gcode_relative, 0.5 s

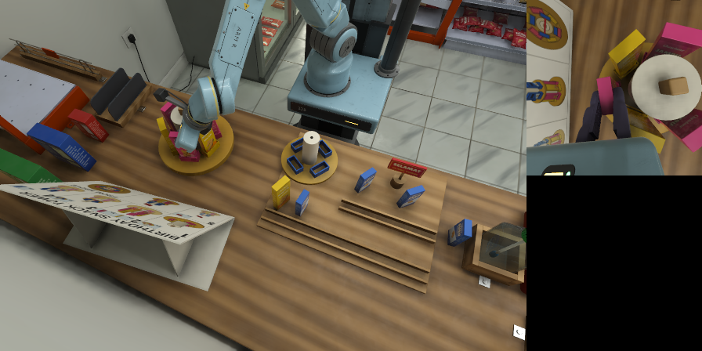R 555 -257 980, 18 -63 -76, -96 -29 2, 16. Base. Camera 888 171 1604, -42 -25 -87, -40 91 -7

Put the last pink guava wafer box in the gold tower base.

G91 G1 X-1.7 Y0.4 Z-4.1 A0.0 B-1.1 C0.1 S0.0
